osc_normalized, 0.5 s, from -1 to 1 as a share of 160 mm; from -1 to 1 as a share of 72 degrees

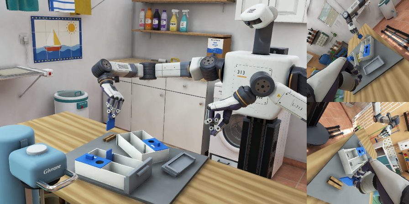R 511 -462 130, 33 2 -94, -8 100 -1, 0, tips 15 38 124, 25 51 126, 7 53 125, -10 40 61, -21 39 55. L 516 24 186, 20 -10 -97, -16 98 -13, 0, tips 11 -42 122, 19 -51 125, 6 -43 68, -10 -41 60, -22 -40 54. Base. Camera 1386 418 541, -77 -58 -27, -61 79 4

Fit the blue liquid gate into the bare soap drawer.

[0.131, 0.637, 0.162, -0.015, 0.005, -0.220, 1.00, 0.000, 0.000, 0.000, 0.000, 0.000, 0.000, 0.000, -0.006, -0.001, -0.002, 0.007, -0.017, -0.003, 0.007, -0.014, 0.000, 0.000, 0.000, 0.000, 0.000, 0.000, 0.99, 0.000, 0.000, 0.000, 0.000, 0.000, 0.000, 0.000, 0.000, 0.000, 0.000, 0.000, 0.000, 0.000, 0.000, 0.000, 0.000, 0.000, 0.000]
